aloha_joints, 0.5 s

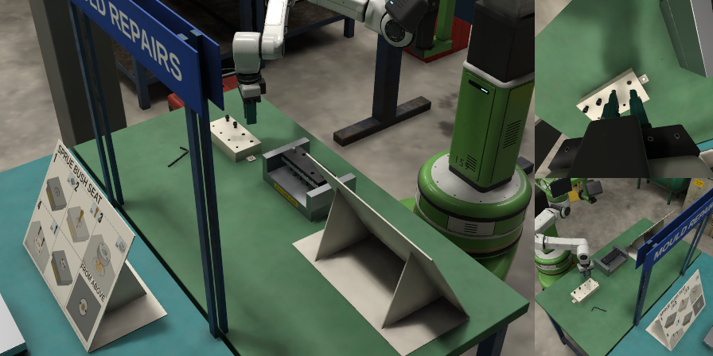R joints 72 98 -97 125 93 -80 -108, 758 -141 972, 0 0 -100, 33 94 0, 22. Torso joints 403. Base. Camera 1595 1395 2103, -40 -68 -61, -86 52 -3
[1.251, 1.714, -1.689, 2.184, 1.625, -1.389, -1.889, 0.24, 0.403, 0.000, 0.000, 0.000]

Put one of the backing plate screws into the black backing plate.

[1.320, 1.666, -1.747, 2.036, 1.581, -1.376, -2.479, 0.24, 0.403, 0.000, 0.000, 0.000]
